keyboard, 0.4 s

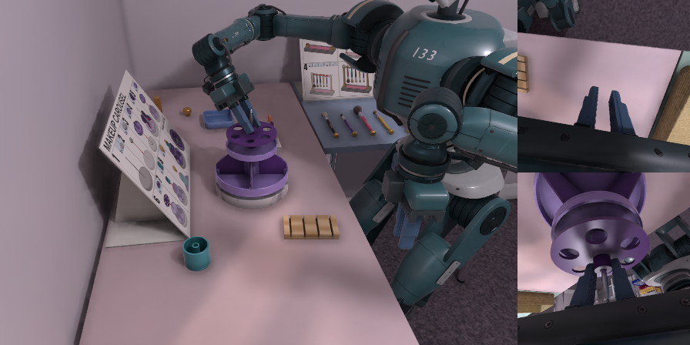R -19 503 950, 49 82 -28, 50 -1 86, 23. L 226 461 503, -1 100 0, 0 0 -100, 17. Base. Camera 1441, 0 56 83, 100 0 0

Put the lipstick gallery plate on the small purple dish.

R> f14 x23
